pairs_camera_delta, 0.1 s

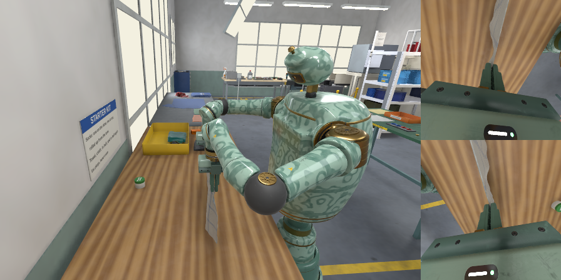R -9 83 1023, -3 94 35, -100 0 -8, 3. L 14 170 806, -2 93 36, 100 -1 8, 3. Base. Camera 1518, 2 -93 -36

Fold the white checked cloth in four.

R: position x=+0 y=+0 z=+0 rotation rx=+0.1 ry=+0.0 rz=+0.1 grip=+2 | L: position x=+0 y=+1 z=+0 rotation rx=-0.1 ry=+0.0 rz=+0.0 grip=+3 | base forward=+0 left=+0 turn_left=+0.0
